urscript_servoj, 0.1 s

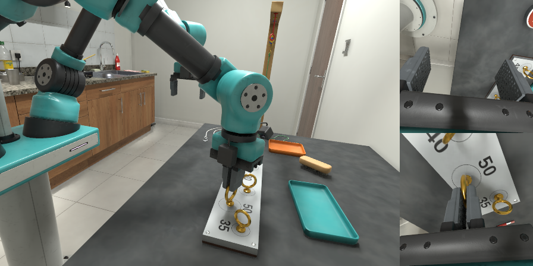R joints -17 58 76 -23 55 -36, 739 -68 79, 0 0 -100, 93 -37 -1, 6. L joints -9 20 120 -28 47 -60, 519 262 200, 0 0 -100, 100 1 0, 94. Camera 773 -498 331, -24 91 -33, 96 28 6
servoj([-0.2966, 1.0104, 1.3264, -0.4067, 0.9555, -0.6284]) # right
rq_move(238) # right
servoj([-0.1510, 0.3571, 2.0909, -0.4890, 0.8122, -1.0537]) # left
rq_move(0) # left

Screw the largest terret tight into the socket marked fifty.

servoj([-0.2967, 1.0114, 1.3242, -0.4058, 0.9538, -0.1755]) # right
rq_move(255) # right
